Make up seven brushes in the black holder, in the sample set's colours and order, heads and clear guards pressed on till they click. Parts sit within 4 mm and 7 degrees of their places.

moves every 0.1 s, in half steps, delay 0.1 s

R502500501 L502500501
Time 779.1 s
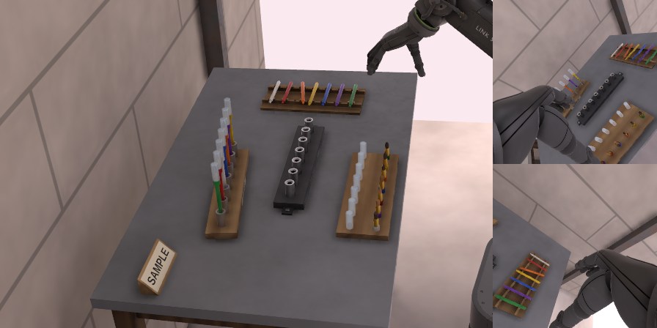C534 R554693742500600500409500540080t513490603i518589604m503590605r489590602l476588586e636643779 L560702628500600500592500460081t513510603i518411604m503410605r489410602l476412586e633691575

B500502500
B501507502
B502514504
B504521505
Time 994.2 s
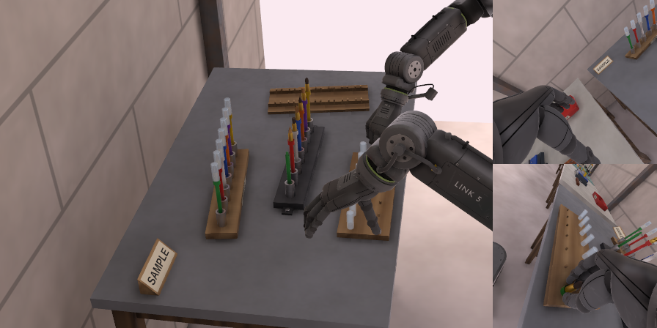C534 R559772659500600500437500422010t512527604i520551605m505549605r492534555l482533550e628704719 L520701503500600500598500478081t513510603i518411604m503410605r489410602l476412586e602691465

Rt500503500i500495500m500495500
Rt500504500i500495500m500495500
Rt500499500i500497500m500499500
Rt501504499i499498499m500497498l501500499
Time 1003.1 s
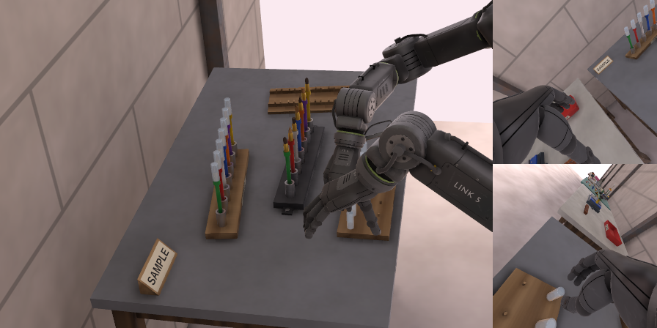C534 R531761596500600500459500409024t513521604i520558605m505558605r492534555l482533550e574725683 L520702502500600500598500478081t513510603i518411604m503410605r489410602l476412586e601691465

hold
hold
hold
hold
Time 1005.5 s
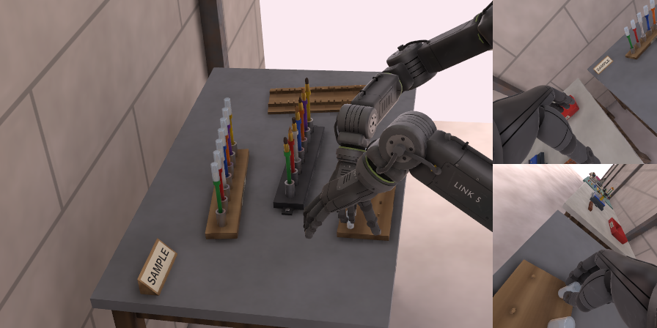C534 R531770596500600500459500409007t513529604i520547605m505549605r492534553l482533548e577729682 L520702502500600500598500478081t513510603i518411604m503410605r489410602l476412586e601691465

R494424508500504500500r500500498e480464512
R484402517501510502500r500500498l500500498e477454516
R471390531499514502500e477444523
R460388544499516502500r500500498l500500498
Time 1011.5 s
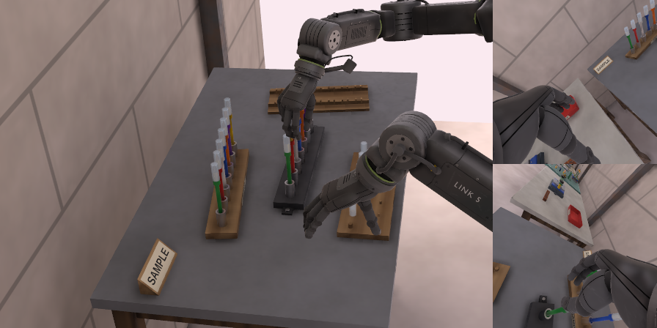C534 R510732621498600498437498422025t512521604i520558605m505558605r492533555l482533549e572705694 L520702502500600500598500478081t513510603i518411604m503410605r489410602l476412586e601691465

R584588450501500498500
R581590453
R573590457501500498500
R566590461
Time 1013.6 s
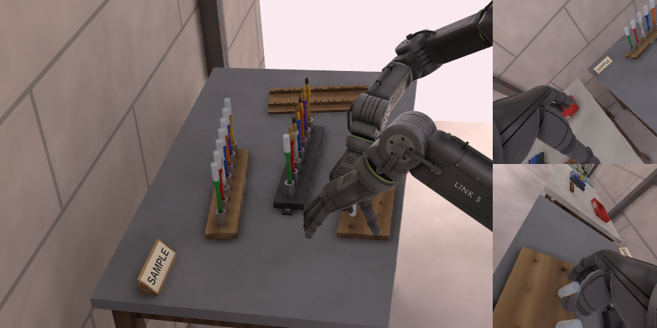C534 R533770607500600500437500422024t512521604i520558605m505558605r492533555l482533550e583727691 L520702502500600500598500478081t513510603i518411604m503410605r489410602l476412586e602691465

Rt500504500i500496500m500496500
Rt500504500i500496500m500496500
Rt500504500i500496500m500496500
Rt500504500i500496500m500495500
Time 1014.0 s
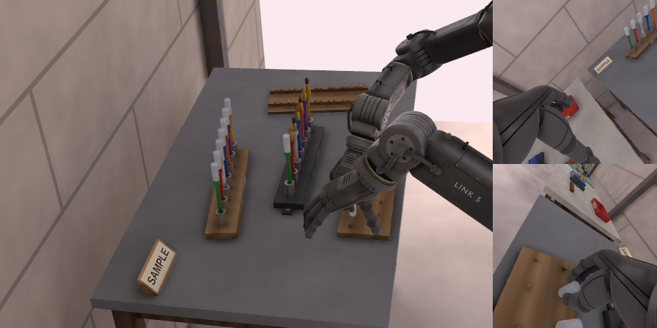C534 R533770607500600500437500422014t512526604i520553605m505553605r492533555l482533550e584727691 L520702502500600500598500478081t513510603i518411604m503410605r489410602l476412586e602691465

Rt500501500i500496500m500495500
Rt500503499i500499500m500499500
Rt501510497i499497499m500497498r500501499l500500499
Rt502517494i499495498m499495497r500500497l501500498
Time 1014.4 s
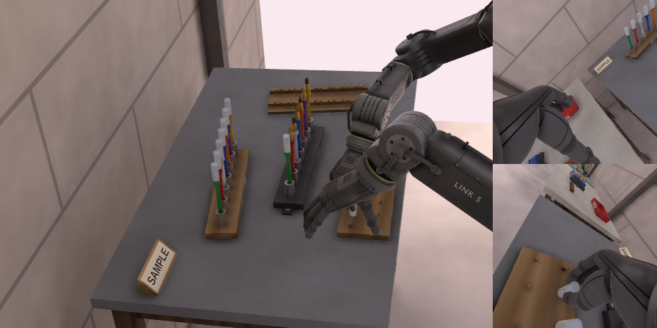C534 R533770607500600500437500422010t512527605i520550605m506550606r492533555l482533550e583727691 L520702502500600500598500478081t513510603i518411604m503410605r489410602l476412586e602691465

Rt502518493i498492497m499493496
R502498499i498490497m499492497r500500498l501500498
R502480499t501515494i498490496r500500498l500500498
R501454502r500500498
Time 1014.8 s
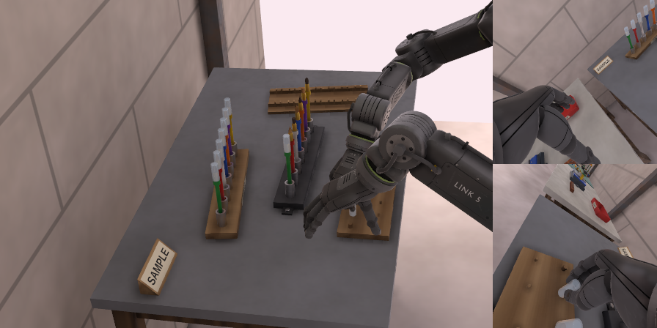C534 R533770607500600500437500422006t513531604i520551606m505550605r492534553l483533548e583727691 L520702502500600500598500478081t513510603i518411604m503410605r489410602l476412586e602691465

R494424508m500492496r500500498l500500498
R484402519e476448517
R471390531501498502500r500500498l500501498e475436523
R458388544499498502500
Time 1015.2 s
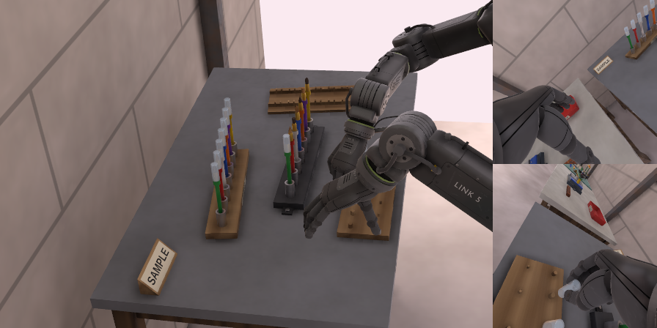C534 R532759608500600500437500422006t512530604i520550605m504549605r492533550l482533546e581722693 L520702502500600500598500478081t513510603i518411604m503410605r489410602l476412586e602691465

R447394556499500502500
R439404566499500502500m500493497r500501498l500501498
R431414574499500502500
R426424580499500504500
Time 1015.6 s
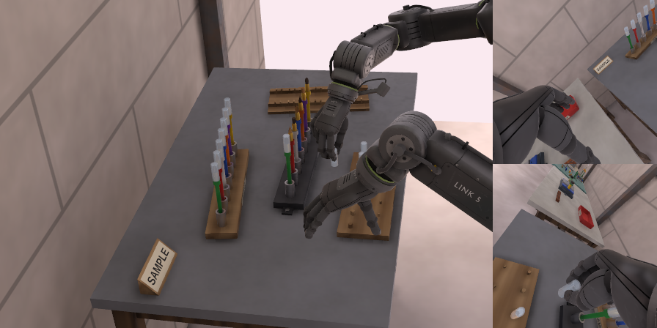C534 R524740617498600499437498422006t512530604i520550605m504549605r492534549l482534544e578711697 L520702502500600500598500478081t513510603i518411604m503410605r489410602l476412586e602691465

R422438581
R424452580499500504500r499501500
R434474571
R447494558
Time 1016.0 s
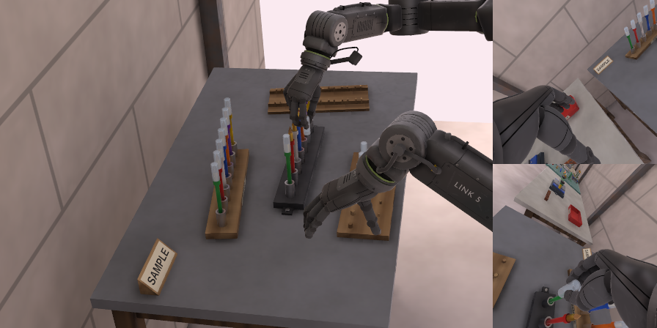C534 R510728630497600498437497422006t512530604i520550605m504549605r492535547l482535543e577704699 L520702502500600500598500478081t513510603i518411604m503410605r489410602l476412586e602691465

R468506535
hold
R497504505
hold
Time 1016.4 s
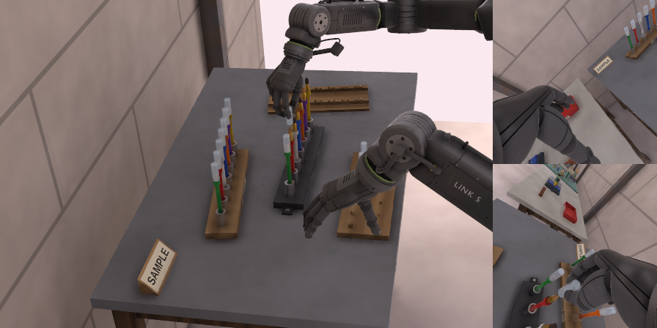C534 R503728638496600498438496422006t512530604i520550605m504549605r491535547l482535543e577704699 L520702503500600500598500478081t513510603i518411604m503410605r489410602l476412586e602691465

hold
R503506503498500499500t501517493i498489496m500492496r500501499
R503514505495500497500t501519493m500491496
R503522505495500497500t501519492m500491495
R501528504i498488495
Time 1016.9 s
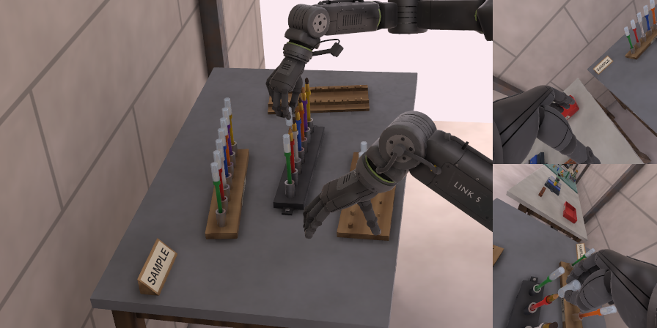C534 R503729638497600497437496422006t512531604i519550605m504549605r491536547l482535543e577704699 L520702502500600500598500478081t513510603i518411604m503410605r489410602l476412586e602691465

R501534502t502519492
R502538499
R502538499
R502534499
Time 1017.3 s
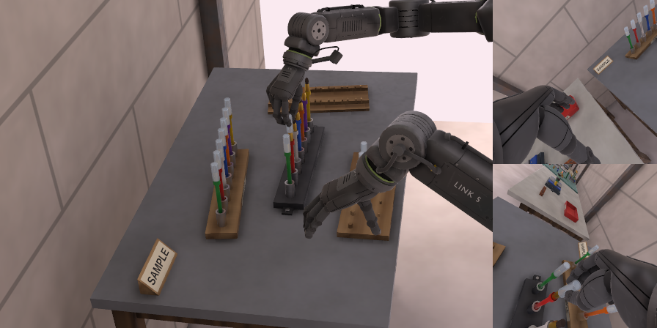C534 R503734639498600496437495422006t511531604i519550605m505549605r491536547l482535543e578707699 L520702502500600500598500478081t513510603i518411604m503410605r489410602l476412586e602691465

R502530499
R502528499
R502524499
R502524501
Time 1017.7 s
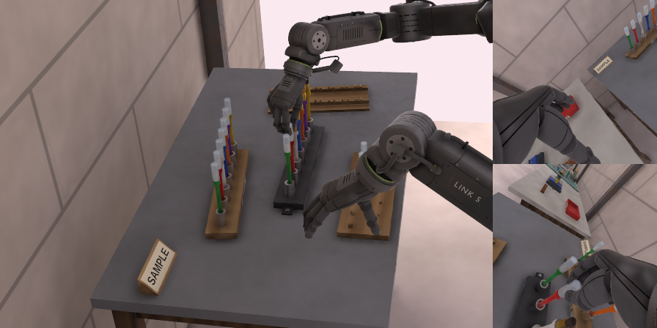C534 R503739639497600496437495422006t511531604i519550605m505549604r491536547l482535543e579709698 L520701502500600500598500478081t513510603i518411604m503410605r489410602l476412586e602691465

R502522501
hold
R501504502e501494504
R502492501499500498500t505519492m500492497
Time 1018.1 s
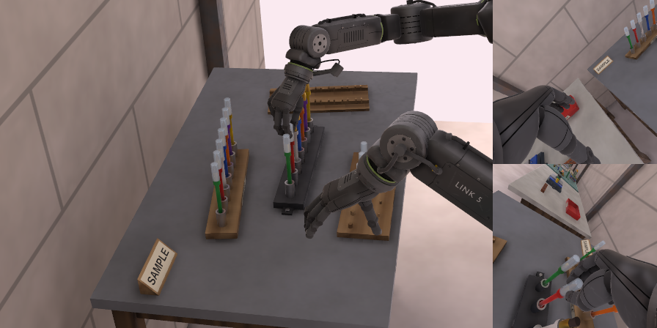C534 R503741638497600496437494422006t510531604i519550605m504548604r491536547l482535543e579710698 L520701502500600500598500478081t513510603i518411604m503410605r489410602l476412586e602691465

R502486501
R502482501
R502484501
hold
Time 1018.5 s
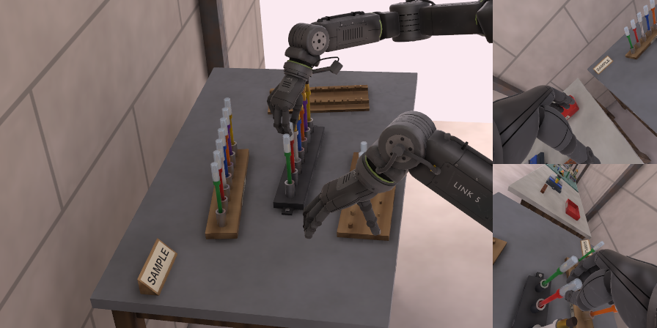C534 R503739639498600495437495422006t511531604i519550605m504548604r491536547l482535543e579708699 L520702503500600500598500478081t513510603i518411604m503410605r489410602l476412586e601691465

hold
hold
hold
R502512499
R502520499502500499500t503515495i499491497m500494497
